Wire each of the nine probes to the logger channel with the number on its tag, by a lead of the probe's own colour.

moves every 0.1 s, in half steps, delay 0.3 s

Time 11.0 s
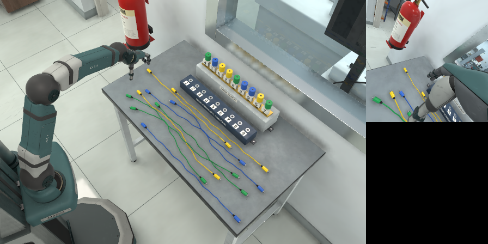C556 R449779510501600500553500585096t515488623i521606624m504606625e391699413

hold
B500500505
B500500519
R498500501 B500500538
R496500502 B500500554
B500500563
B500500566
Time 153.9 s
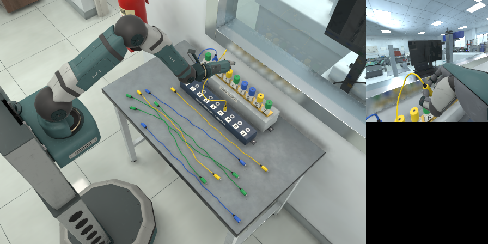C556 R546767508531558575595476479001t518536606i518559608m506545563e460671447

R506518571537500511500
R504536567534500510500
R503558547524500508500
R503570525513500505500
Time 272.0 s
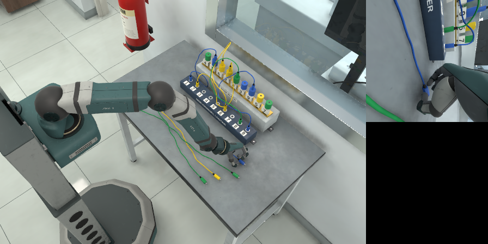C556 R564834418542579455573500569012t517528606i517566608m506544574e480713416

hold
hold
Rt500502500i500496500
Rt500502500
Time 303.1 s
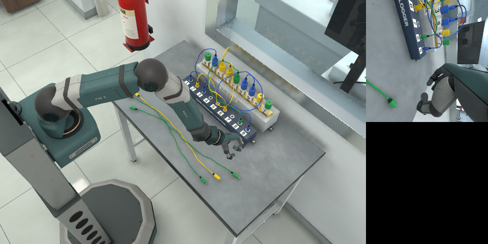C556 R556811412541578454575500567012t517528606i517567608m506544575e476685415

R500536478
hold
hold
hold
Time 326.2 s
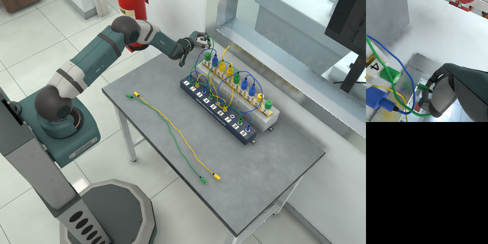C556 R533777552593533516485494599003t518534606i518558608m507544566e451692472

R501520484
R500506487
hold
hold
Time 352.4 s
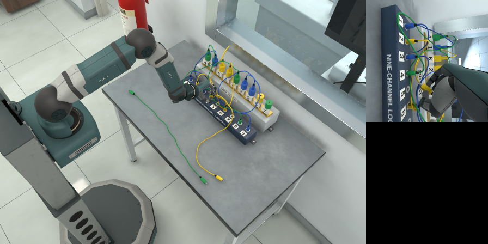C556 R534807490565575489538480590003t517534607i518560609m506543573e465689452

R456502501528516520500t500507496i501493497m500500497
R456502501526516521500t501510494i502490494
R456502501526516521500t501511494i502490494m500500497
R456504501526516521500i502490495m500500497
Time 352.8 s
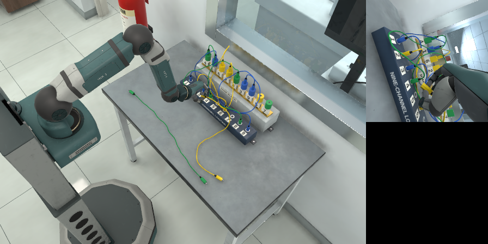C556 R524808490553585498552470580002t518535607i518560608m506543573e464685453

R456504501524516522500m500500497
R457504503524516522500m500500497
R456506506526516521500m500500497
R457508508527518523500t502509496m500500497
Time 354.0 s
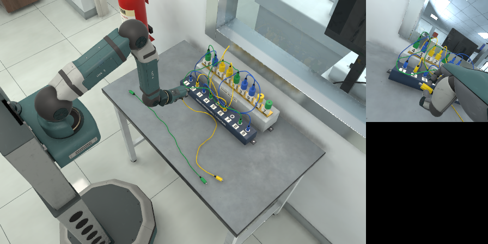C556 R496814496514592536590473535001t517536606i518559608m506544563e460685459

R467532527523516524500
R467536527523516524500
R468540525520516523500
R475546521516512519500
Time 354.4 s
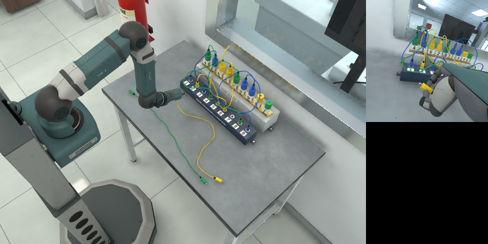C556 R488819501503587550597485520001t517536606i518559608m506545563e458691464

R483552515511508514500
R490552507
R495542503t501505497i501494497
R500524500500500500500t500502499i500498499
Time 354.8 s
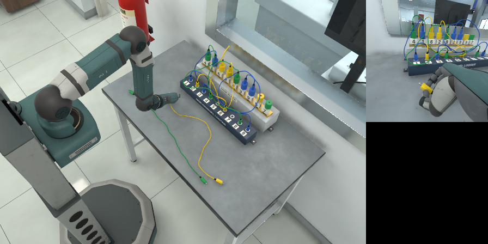C556 R482828507496579561600498509002t517536606i518559608m506545563e456700469

Rt500499500i500501500
Rt500497501i500503500
R499500498t500495501i499505499
Rt500493500i499506499m500499505
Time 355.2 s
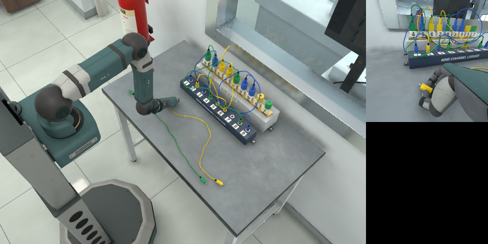C556 R481835507495578563600500508002t517535606i518560608m506545563e456708470

Rt500493500i499504500m500498507
Rm500499508
Rt500499500m500500506
Rt500502500i500499500m500500505
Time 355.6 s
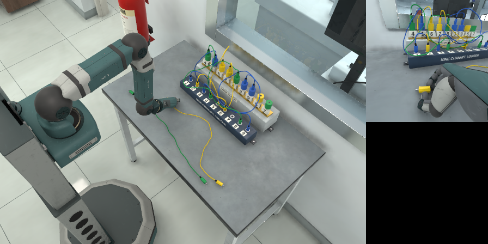C556 R481835507495578563600500508011t517529607i517565607m506544565e456708470

Rm500500504
Rm500500504
hold
hold
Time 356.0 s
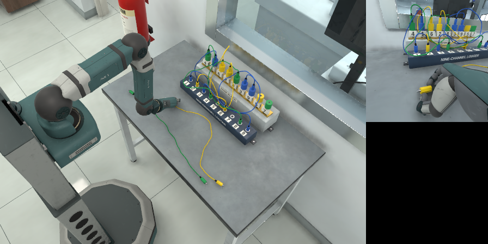C556 R481835507495578563600500508012t517527607i517566608m506543573e456708470

Rm499501501
hold
Rm499501500
hold
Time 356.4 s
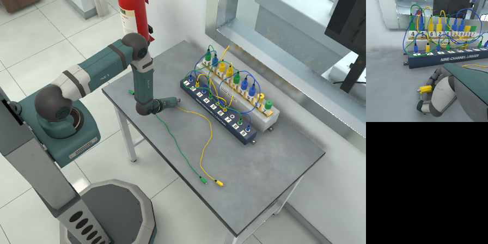C556 R481835507495578563600500508011t517528607i517566608m506543576e456708470

hold
Rt501505500m501500499
R501502502
hold
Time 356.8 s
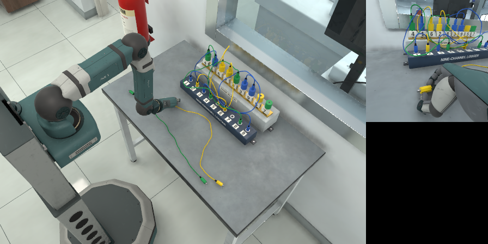C556 R481835507495578563600500508012t517528607i517566608m506544575e456708470

Rt500505497i501492497m500500499
Rt501513492i503485492m500500497
Ri503485492
Rt501511495i502489495m500500497
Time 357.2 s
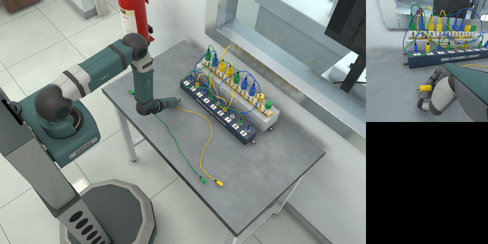C556 R481835507495578563600500508008t518532607i517566608m506544574e456708470

Rt501512495i502489496m500500497
R495496507500498500500m500500497
R483486524500494500500i502488495m500500497
R470482544500488500500t502510494i502489495m500500497
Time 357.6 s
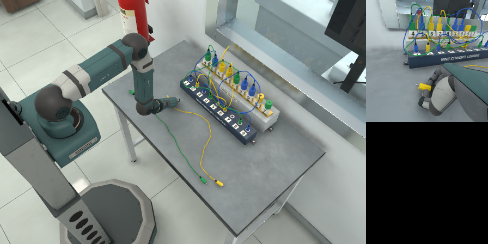C556 R481835507495578563600500508001t518536605i519560605m507544570e456709470

R461490561498484501500t501508495i502491496m500500497
R459496571498482501500t500507496i501492497m500500497
R457500576498482501500t500506497i501494498m500500497
R459504567500484500500t500506497m500501498
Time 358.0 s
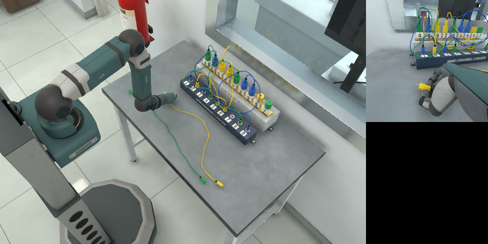C556 R477833513491578562599500514001t518536606i519559606m507544567e453706473

R467512552500488500500t500505498i501495498m500501498
R478514533500492500500t500503499i500497499m500501500
R487508515t500501500i499499500m500499501
R495502503500498500500t500498500i499502500
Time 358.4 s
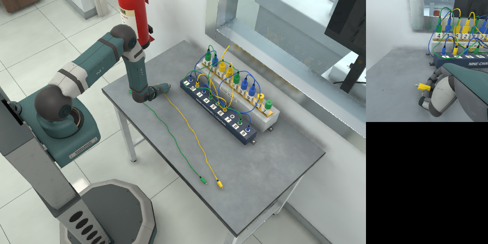C556 R468834528484579560597500526002t518535606i519560607m507544563e446706479

Rt500496499i500504499
Rt500496500i500504499
Rt500497500
Rt500497501i500502501m500500505
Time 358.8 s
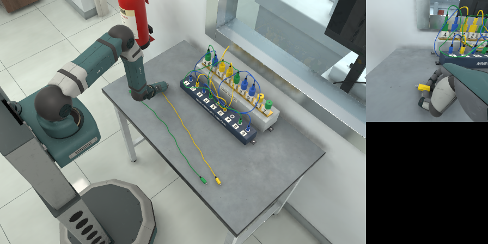C556 R466835531482579559596500528004t518534606i518561607m507544564e443708481

Rt500498500m500500506
Rm500499507
Ri499500500m500500506
hold
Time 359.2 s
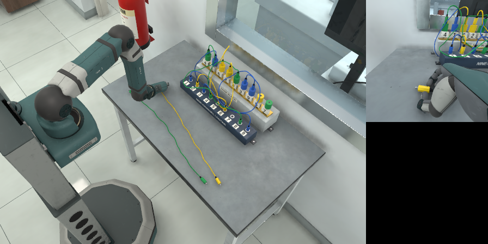C556 R466835531482579559596500528010t518530606i518565607m507544567e443708481

hold
hold
Rm499500501
hold
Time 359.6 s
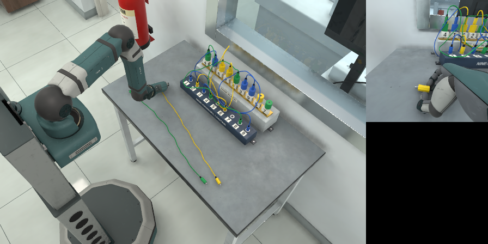C556 R466835531482579559596500528010t518529606i518565607m507543573e443708481

R502502499
Rt499503500i500497500
R502502499500500500500t500505500i501495500
hold
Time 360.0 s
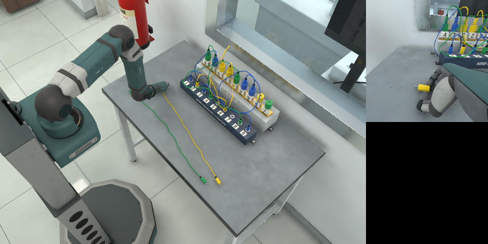C556 R466835531482579559596500528010t518529606i518565607m506543574e443708481

Rt500503500i500496500
Ri499500500
Rt500503497i501494497m501500499
Rt501511494i503487493m501500497
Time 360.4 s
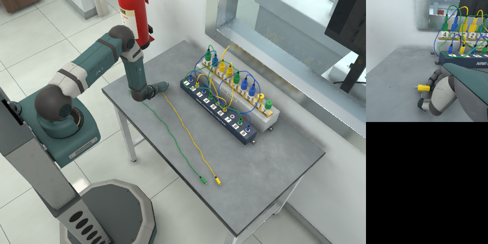C556 R466836530483579559596500528005t518533606i518562608m506543574e443709481

Rt502516491i504482490
Rt501513493i502486493m500500497
Rt501510495i501491496m500500497
Rt500505498i500495499m500500497
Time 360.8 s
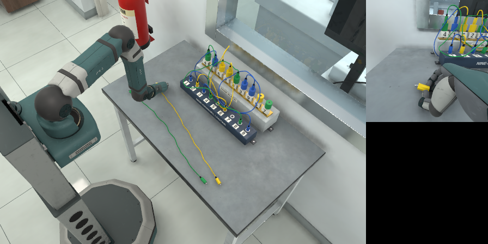C556 R466836530483579559596500528001t518534605i519558606m507543572e443709481

Rt500502499i499497500m500500497
Rt500501499i500498500m500500497
R500498500t500500499i500499499m500500497
R502476499m500501498
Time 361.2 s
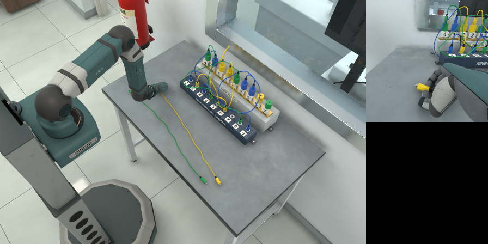C556 R466836530483579559596500528002t518534606i519558607m507543568e443709481

R504448498499498498500t500501499i500498498m500501500
R515426490495494489500t500503499i501496498
R530420483490490480500t500504498i501495497m500501500
R540430478486486476500t500506498i501493497m500501498
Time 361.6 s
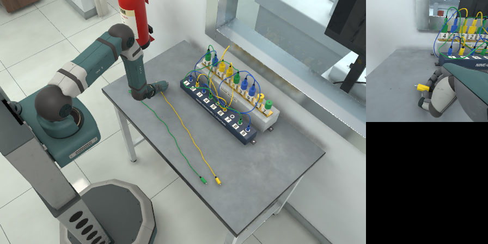C556 R467832530483579559596500528003t518533606i518559607m507544565e443707481

R546444475484484472500i501494497
R547456473482484471500t500504498i501495498m500500498
R549462472482484471500t500504498i501496498
R547464473482484471500m500500499
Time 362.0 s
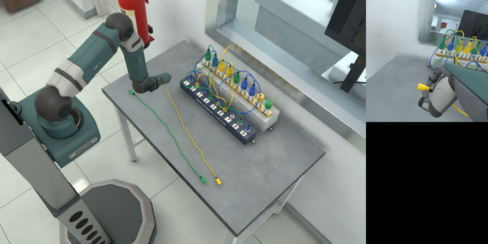C556 R473817526490585551593489536003t518534606i518558607m507545565e445692477

R549464474482484471500
R549464472479484470500t500503498
R547466473480484472500t500503499
R547466473478486473500
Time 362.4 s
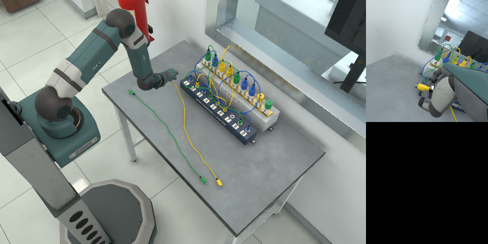C556 R484809520504592539584475549003t518534606i519558607m507545563e448683471

R549468472478486473500
R549470472477486471500
R549472472477486471500t500504498
R549474472476486474500t500503498
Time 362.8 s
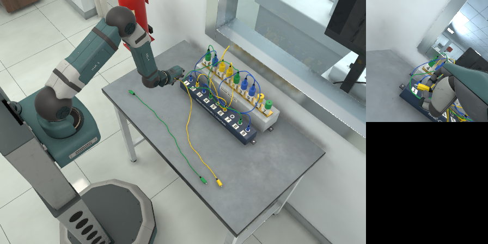C556 R494802514520595526572468562003t518534606i519558607m507545563e450677465

R549476472476486474500
R550480471476486474500
R550484471474486475500
R551488468474488475500t500503499
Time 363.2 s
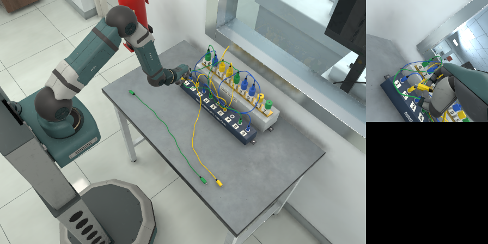C556 R505797508536592513558467575003t518534606i519558607m507545563e452673460

R551490468474488475500
R553496467474488475500
R554502469473488476500
R556508468473488476500t500504498
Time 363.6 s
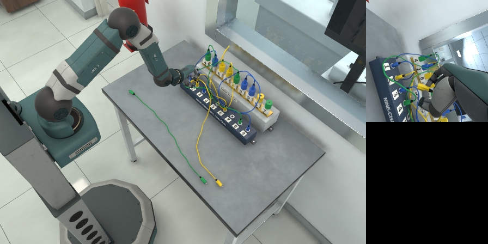C556 R516793501553585501544472585003t518534606i519558607m507545563e454672456

R558512468473488476500t500503498
R557520466471490476500
R555530467471490476500
R546550471475492481500
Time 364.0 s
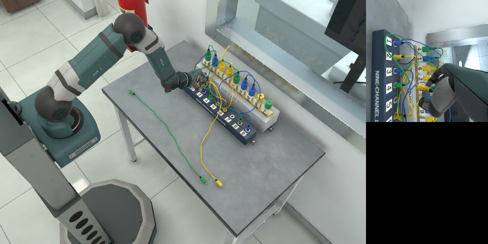C556 R528793495567573490532483593003t518534606i519558607m507545563e458674453

R534568479481494485500
R520572486489496492500t500504498i501495497
R508564494t500505498i501494497
R500540500499500498500
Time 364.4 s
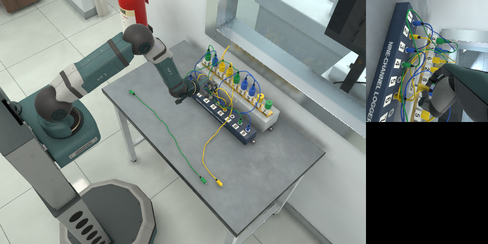C556 R538799489577561484524496597003t518534606i519558607m507545563e464684451

R498516501t499503499i500496498
R498502501500500500500t500504498i500496499
hold
hold
